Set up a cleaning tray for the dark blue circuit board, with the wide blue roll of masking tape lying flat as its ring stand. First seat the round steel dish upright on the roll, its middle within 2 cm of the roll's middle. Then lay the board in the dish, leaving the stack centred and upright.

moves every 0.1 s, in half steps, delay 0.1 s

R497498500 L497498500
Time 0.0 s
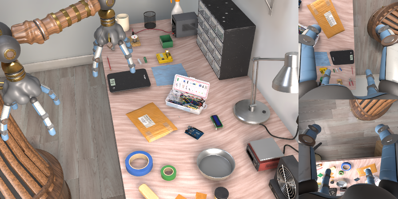C541 R385697461500600500563500578195t500390679i609500679m500609679r391500679e296634406 L450700549500600500437500422195t500610679i610500679m500390679r390500679e362634494

Li503500499r497500499
Li513500495r487500495
Li523500489r477500489
Li529500483r471500483
Li522500484r478500484
Li511500491r489500491
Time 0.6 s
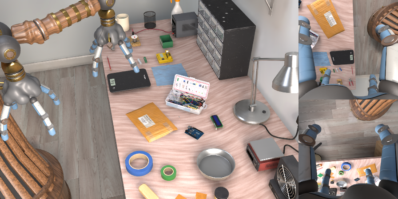C541 R385697461500600500563500578195t500390679i609500679m500609679r391500679e296634406 L450700549500600500437500422195t500610679i638500665m500390679r362500665e362634494

Li505500496r495500496
Lr497500497
Li505500495m500501500r495500495
L504496495498498499500t500494500m500506500r497500497
L515494486496492499500t500488500m500512500
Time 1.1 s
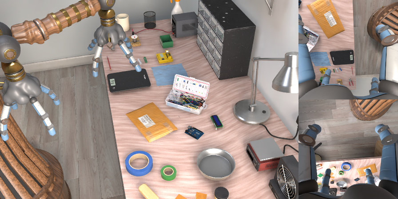C541 R385697461500600500563500578195t500390679i609500679m500609679r391500679e296634406 L450700549500600500437500422195t500609679i645500659m500391679r356500659e362634494

L529490473493484499500t500489500m500511500
L543484458489476498500t500491500m500511500
L553480448486470498500t500494500m500511500
L559478442483468498500t500495500m500511500e543472493
L561478439483466498500t500494500m500511500e534486503
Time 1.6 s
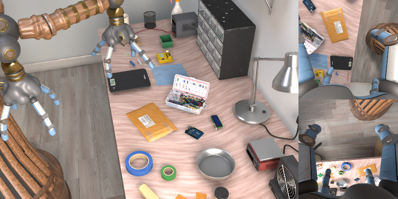C541 R385697461500600500563500578195t500390679i609500679m500609679r391500679e296634406 L462696538502599490455492411163t500593679i646500657m500410679r354500658e371626489

L560478441484466497500t500493500m500511500e537474495
L561478439483468495500t500492500m500511500
L563478438483468495500t500492500m500511500
L563478438484466497500t500492500m500512500
L563476438484466497500t500492500m500512500
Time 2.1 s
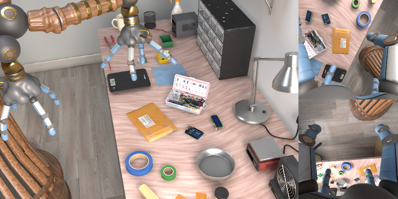C541 R385697461500600500563500578195t500390679i609500679m500609679r391500679e296634406 L480691520509597476486478404135t500581679i646500657m500427679r354500658e382617486

L560476438483466495500t500492500m500512500e528464490
L560478438483466495500t500492500m500512500
L560478438483468495500t500491500m500512500
L560476438483468495500t500489500m500513500
L561478439484466497500t500488500m500513500
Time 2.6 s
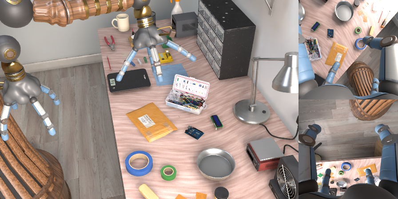C541 R385697461500600500563500578195t500390679i609500679m500609679r391500679e296634406 L497685504519592466513464408106t500569679i646500657m500444679r354500658e390605483

L560480438484466497500t500488500m500513500
L558478437483466495500t500487500m500513500
L561478437483466495500t500487500m500513500
L560478438486466495500t500487499m500513499e518466495
L556478440486466495500t500487499m500514499e518466495
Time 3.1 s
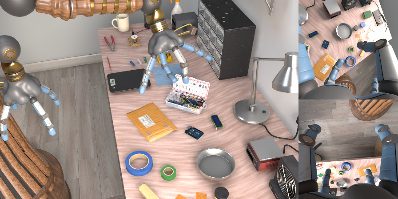C541 R385697461500600500563500578195t500390679i609500679m500609679r391500679e296634406 L515680486532586460541450424066t500549679i646500657m500464680r354500658e396595481

L549480444484468497500t500487500m500512500
L541484453484468497500t500489500m500505500
L530488465488474495500t500488500m500504500
L518492476493484496500t500491500m500502499
L509494487494490498500t500493496i497500503m500514493r503500502
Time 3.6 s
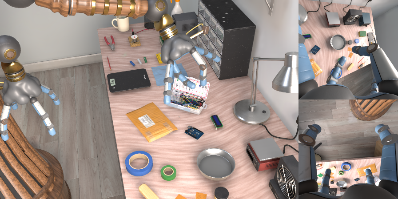C541 R385697461500600500563500578195t500390679i609500679m500609679r391500679e296634406 L530675472546580461560439448029t500527679i646500657m500478679r354500658e399587479

Lt500498500i500500501m500501500r499500500
Lt500497499m500503499r499500500
Lt500487494i496500503m500515491r503500503
Lt500500501i500500499m500496502r501500500
Lt500500501i502500498m500500501r500500499
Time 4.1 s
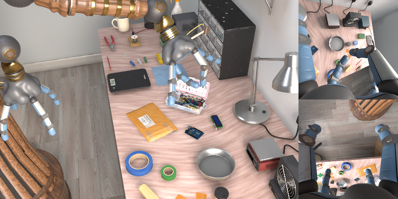C541 R385697461500600500563500578195t500390679i609500679m500609679r391500679e296634406 L531674470548579461561438451004t500515674i641500662m500492672r357500661e399587479

Lt500505504m500488506r497500497
L493496502t500502502r497500497
Li505500496r494500495
hold
Li504500496r495500496
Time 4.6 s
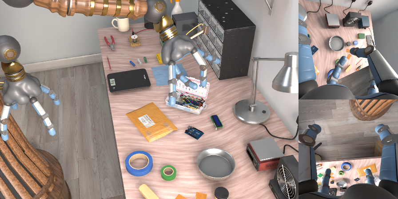C541 R385697461500600500563500578195t500390679i609500679m500609679r391500679e296634406 L531674471548578461561438451021t500521679i643500660m500480679r358500662e399587479

Lr497500497
hold
R497504500 L499502502
R497512500e503512500 L497510500e508512507
R499520502e504522498 L496520502e507522504
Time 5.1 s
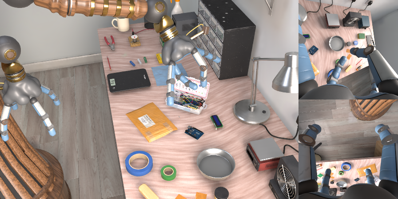C541 R385698461500600500563500578195t500390679i609500679m500609679r391500679e296634406 L531675471548579461561438451022t500521679i646500657m500479679r354500657e399587479

R499526502e504528498 L496526502e506532505
R497532500e503532500 L497532500e506538505
R497542500e502538501 L497540500e508542507
R497548500e502540501 L497546500e508546509
R497544500e502540501 L497544500e506546508
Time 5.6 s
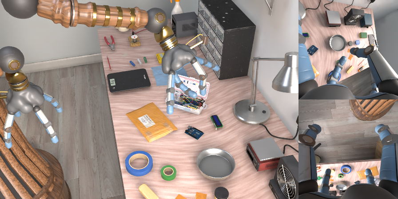C541 R385708461500600500563500578195t500390679i609500679m500609679r391500679e296643406 L531685470548579461561438451022t500521679i646500657m500479679r354500657e399596479

R497540500e503540500 L497540503e508544507
R497540500e503540500 L497538503e508544507
R499538502e503538500 L497536500e506542505
R499536502e503538500 L497536500e506540505
R497538500e503538500 L497538500e506542505
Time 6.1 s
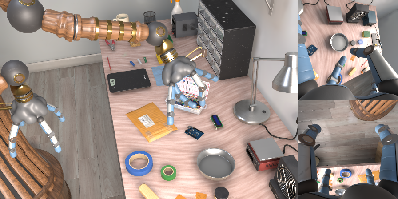C541 R385720461500600500563500578195t500390679i609500679m500609679r391500679e296655406 L531697470548579461561438451022t500521679i646500657m500479679r354500657e399608479

R497538500e504538498 L497536503e506542505
R497538500e504538498 L497536503e506542505
R497538500e503538500 L497536500e506542505
R497540500e502538501 L497538500e505544507
R499536502e503536500 L497534500e506540505
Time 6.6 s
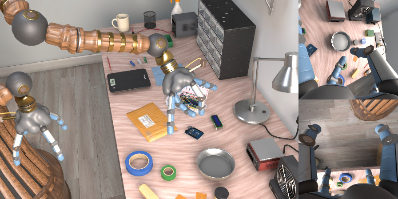C541 R385730461500600500563500578195t500390679i609500679m500609679r391500679e296666406 L531707471548579461561438451022t500521679i646500657m500479679r354500657e399619479

R499536502e503538500 L497536500e506540505
R497536500e503538500 L497536500e506542505
R497538500e503538500 L496536502e506542505
R497538500e503538500 L496536502e506540505
R497538500e503538500 L497536500e506540505
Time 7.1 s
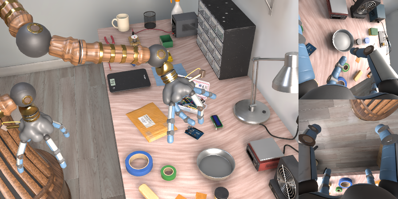C541 R385742461500600500563500578195t500390679i609500679m500609679r391500679e296677406 L531719471548579461561438451022t500521679i646500657m500479679r354500657e399630479

R499538502e503538500 L499538502e508542507
R499536502e504538498 L499536502e506542505
R497540500e503540500 L497538500e506544505
R497540500e503540500 L497538500e506544505
R497540500e503540500 L497538500e506544505
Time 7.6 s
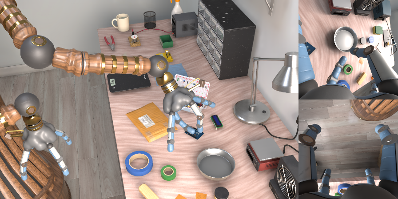C541 R385752461500600500563500578195t500390679i609500679m500609679r391500679e296688406 L531729471548579461561438451022t500521679i646500657m500479679r354500657e399641479

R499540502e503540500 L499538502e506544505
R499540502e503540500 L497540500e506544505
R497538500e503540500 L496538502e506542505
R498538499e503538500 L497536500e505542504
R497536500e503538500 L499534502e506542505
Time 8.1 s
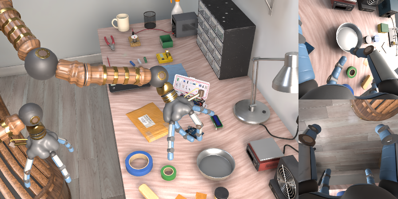C541 R385765461500600500563500578195t500390679i609500679m500609679r391500679e296700406 L531742471548579461561438451022t500521679i646500657m500479679r354500657e399652479

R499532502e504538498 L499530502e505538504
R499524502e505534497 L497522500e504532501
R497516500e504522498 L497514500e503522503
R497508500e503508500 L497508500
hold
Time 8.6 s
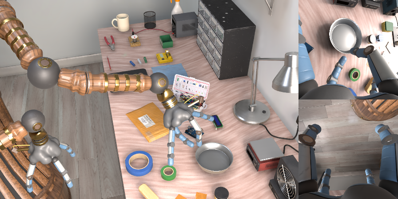C541 R385772461500600500563500578195t500390679i609500679m500609679r391500679e297709406 L531749471548578461561438451022t500521679i646500657m500479679r354500657e399661479

hold
hold
L500502516
L501504533
L502506549
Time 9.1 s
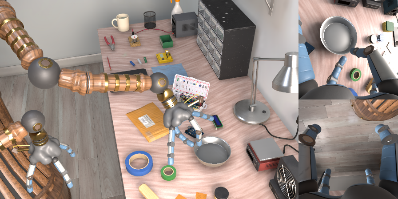C541 R385772461500600500563500578195t500390679i609500679m500609679r391500679e297709406 L531750473548579461561438451022t500521679i646500657m500479679r354500657e399662479

L502510558
L505522555
L509534545
L511544521
L513546498
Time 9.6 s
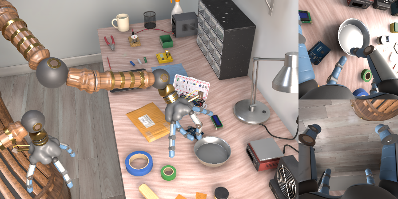C541 R385772461500600500563500578195t500390679i609500679m500609679r391500679e296709406 L533756486548579461561438451022t500521679i646500657m500479679r354500657e404666485

L509540489
L505526494501500498500
L501510496
hold
hold
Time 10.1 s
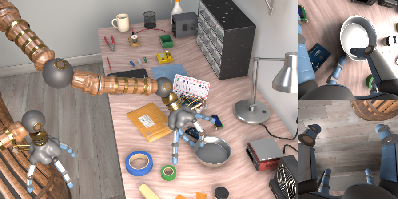C541 R385772461500600500563500578195t500390679i609500679m500609679r391500679e297709406 L536764484548579461561438450022t500521679i646500657m500479679r354500657e407671490

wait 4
L498496499
hold
hold
hold
Lt500495500m500505500
hold
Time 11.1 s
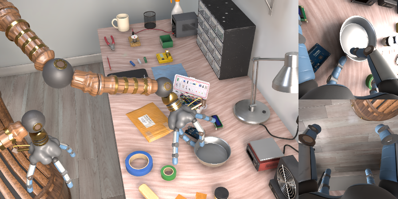C541 R385772461500600500563500578195t500390679i609500679m500609679r391500679e297709406 L536764484548579461561438450022t500521679i646500657m500480679r354500657e407671490

Lt500494500m500505500
Lt500494500m500505500
Lt500494500m500505500
Lt500494500m500506500
Lt500499499m500506499
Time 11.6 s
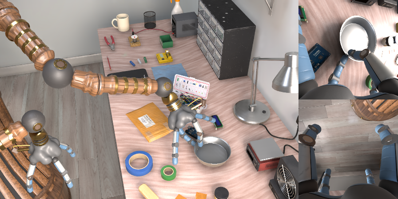C541 R385772461500600500563500578195t500390679i609500679m500609679r391500679e297709406 L536764484548579461561438450005t500512680i646500657m500487679r354500657e407671490

Lm500506499
L497490500498500499500t500487492i497500503m500517489r503500503
L497476500497500497500t500474484i493500506m500531476r507500506
L494458500497500495500t500466475i492500506m500541462r507500506
L492440501495500493500t500468476i492500506r508500506e491474476
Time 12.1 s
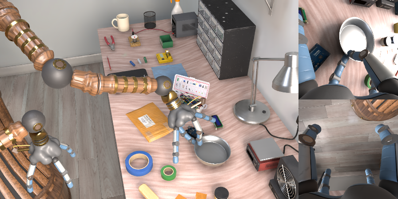C541 R385772461500600500563500578195t500390679i609500679m500609679r391500679e297709406 L536762484549578460560437451000t500509679i641500661m500492678r358500661e406670489

L486436498494500492500i492500506m500541464r508500506
L482450500494500492500i492500505m500540464r508500506
L484470500i492500505r508500505
L493486499i492500505r508500505
L497494500498500499500i492500505r508500505
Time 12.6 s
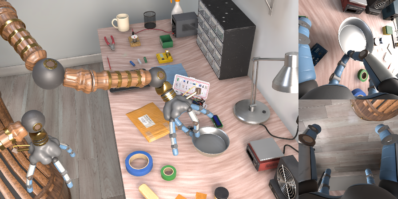C541 R385772461500600500563500578195t500390679i609500679m500609679r391500679e297709406 L533750484553574457557432453000t500509679i629500670m500492678r371500670e401665482

L499496502i491500505r508500505
Li491500504
L489496501498504499500
L472496502497512497500
L449496500498520496500
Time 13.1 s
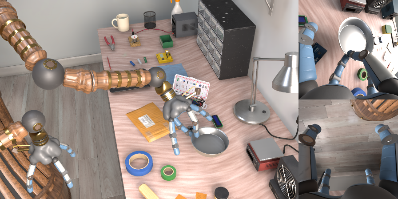C541 R385772461500600500563500578195t500390679i609500679m500609679r391500679e297709406 L531750484552573456556432452000t500509679i617500676m500492678r379500676e401665482

L425496498500526497500
L405496496498528499500
L396496497498530499500
L395496498497532497500
L395498498496532499500
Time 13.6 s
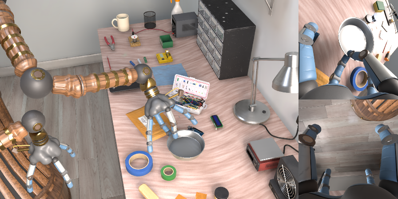C541 R385772461500600500563500578195t500390679i609500679m500609679r391500679e297709406 L508749483540572444541431440000t500509679i617500676m500492678r380500676e391671477

L395500498497532500500e465514488
L394498497497532500500e472498483
L396504497497532500500e478496486
L406514498497532500500e488492489
L428524498497528500500e503492497
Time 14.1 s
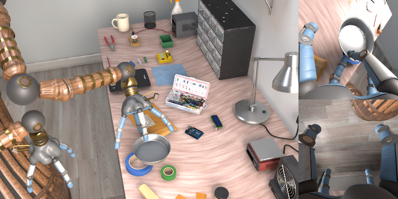C541 R385772461500600500563500578195t500390679i609500679m500609679r391500679e297709406 L482750482525571435523430432000t500509679i617500676m500492678r380500676e380673472

L456534499499520502500e512498505
L479534500499512502500e520496507
L492526501e523492507
L497514500e517492505
hold
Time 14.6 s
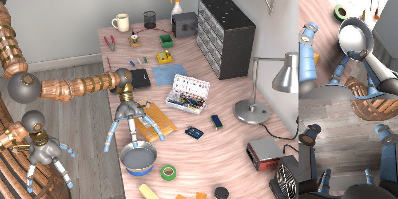C541 R385772461500600500563500578195t500390679i609500679m500609679r391500679e297709406 L471759481515571431512430430000t500509679i617500676m500492678r380500676e381672472

L497500500t500468475i499500501m501539465
hold
hold
Lt500483489m500522485
Lt500501500i501500499m500501500
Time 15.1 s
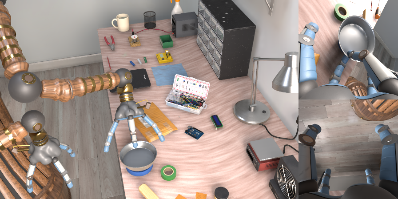C541 R385772461500600500563500578195t500390679i609500679m500609679r391500679e297709406 L470759482515571431512430430000t500508678i616500677m500492678r380500676e382671472

L498500499500500500500m500499500
Lt500501500m500499500
Lt500500499m500497500
Lt500501499m500497500
Lt500504499i512500494m500493501r489500494
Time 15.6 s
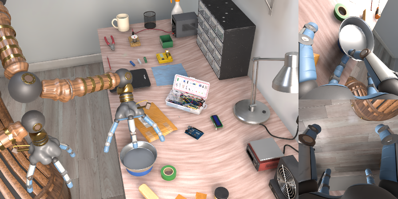C541 R385772461500600500563500578195t500390679i609500679m500609679r391500679e297709406 L470759481515571431512430430002t500512680i617500676m500491678r380500676e382671472

Lt500505499i516500491m500493501r482500488
Lt500503500i520500488m500495501r484500489
Li517500489
Li512500491r493500494
Li506500495r495500496
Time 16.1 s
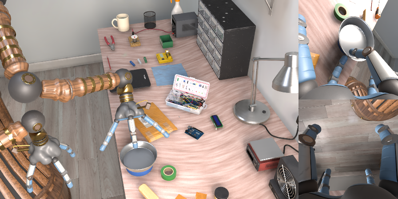C541 R385772461500600500563500578195t500390679i609500679m500609679r391500679e297709406 L470759481515571431512430430014t500517679i642500661m500483679r364500666e382671472

Li502500498r495500496
hold
Li505500496r495500496
L499490504t500506500m500494500r495500495
L496474510503502500500t500511500i503500497m500489500
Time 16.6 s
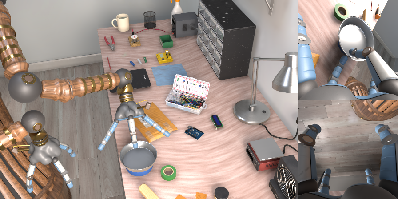C541 R385772461500600500563500578195t500390679i609500679m500609679r391500679e297709406 L470759481515571431512430430015t500517679i644500659m500483679r358500661e382671472

L500454518508508499500t500515500m500484500r495500496
L505432528517516496500t500512500m500487500r495500496
L526436537522524496500
L564460540525526496500
L589484541528526495500
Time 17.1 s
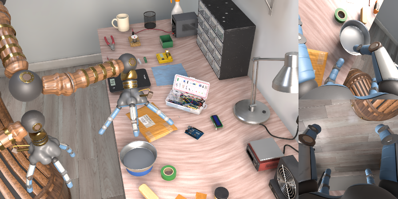C541 R385772461500600500563500578195t500390679i609500679m500609679r391500679e297709406 L473746487509578439502438421048t500534679i646500657m500467678r355500658e383669472

L598494540527526494500e574506555
L596498539527526494500e576502559
L596496539525524493500e575498560
L595496538526524491500e572496563
L595494538526526491500e571488568
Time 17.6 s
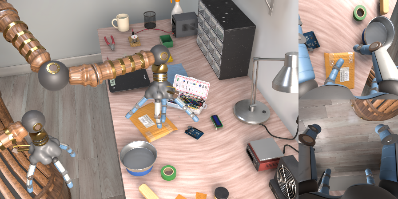C541 R385772461500600500563500578195t500390679i609500679m500609679r391500679e297709406 L502745500498593462476463410050t500535679i646500657m500466678r354500658e404671487

L592500535526524491500e571484571
L587506534524522491500
L577516528524524491500
L558532522525524490500
L535544512524522491500
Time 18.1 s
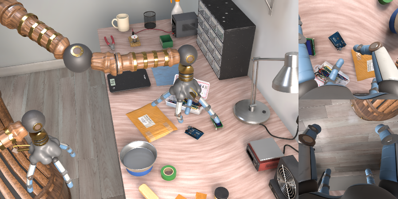C541 R385772461500600500563500578195t500390679i609500679m500609679r391500679e296709406 L526748510497599487452487413050t500535679i646500657m500466678r354500658e423666507

L514538502518518492500
L503524497511512494500
L498510496504506495500
hold
hold
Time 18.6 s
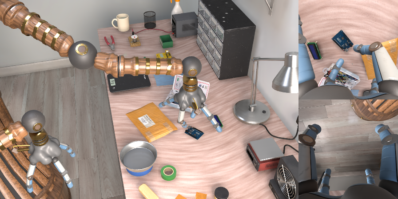C541 R385772461500600500563500578195t500390679i609500679m500609679r391500679e296709406 L529756512500600500442500419050t500535679i646500657m500466678r354500658e426668514

hold
L494498500500500500500
hold
L493496499
hold
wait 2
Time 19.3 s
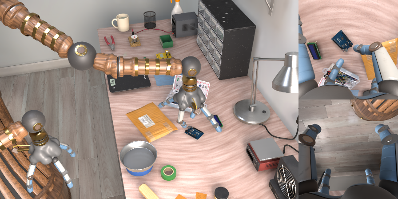C541 R385772461500600500563500578195t500390679i609500679m500609679r391500679e296709406 L529756512500600500442500419050t500535679i646500657m500466678r354500658e425668514

L496510502
L496524502
L495534503
L496536502
L496530502
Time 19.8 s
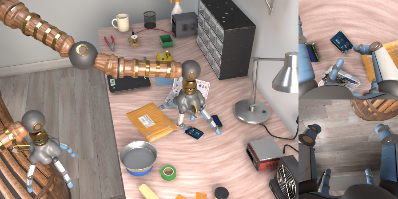C541 R385772461500600500563500578195t500390679i609500679m500609679r391500679e296709406 L529762512500600500442500419050t500535679i646500657m500466678r354500658e426670516

L497520500
L497514500
L494510500
hold
hold
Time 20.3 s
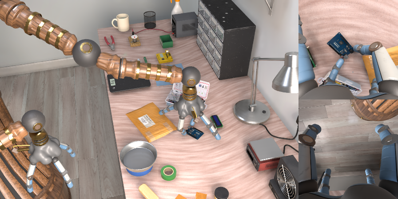C541 R385772461500600500563500578195t500390679i609500679m500609679r391500679e296709406 L529768512500600500442500419049t500534679i646500657m500466678r354500658e428670521

Lt500495500m500505500
Lt500490500m500510500
Lt500489500m500511500
Lt500495500m500502500
Lt500497497i498500502m500505497r501500501
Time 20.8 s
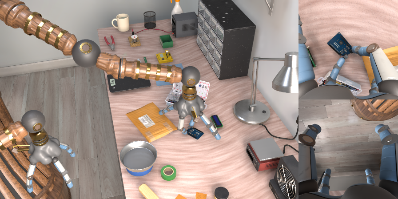C541 R385772461500600500563500578195t500390679i609500679m500609679r391500679e296709406 L529768512500600500442500419039t500529679i646500657m500470679r354500658e428670521

Lt500494495i493500506m500510494r505500505
Lt500491494i493500506m500514492r508500507
Li492500506r508500507
L494496500t500490496i492500506m500514494r508500506
L494488500i492500506r509500506
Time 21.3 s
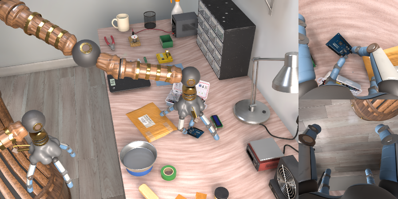C541 R385772461500600500563500578195t500390679i609500679m500609679r391500679e297709406 L529768512500600500442500419035t500527678i639500664m500472677r361500664e428671521

L494472500i492500505r507500505
L493454499t500492497i492500505m500513494r508500505
L491444498t500496498i492500505m500508496r508500505
L488446495i492500505m500507497r504500503e495482472
L487456494t500495498i493500504m500509496r504500502
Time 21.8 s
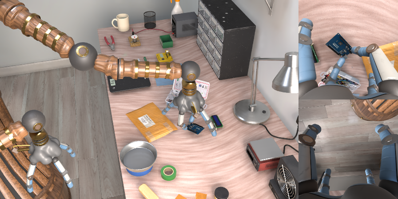C541 R385772461500600500563500578195t500390679i609500679m500609679r391500679e296709406 L529760512500600499442500419035t500526678i626500672m500472679r374500672e425670515

L488466492t500494497i496500502m500511495r501500500
L491480495t500495498i498500501m500509496r499500499
Lt500497499m500507497r501500500
hold
L496498502i501500499
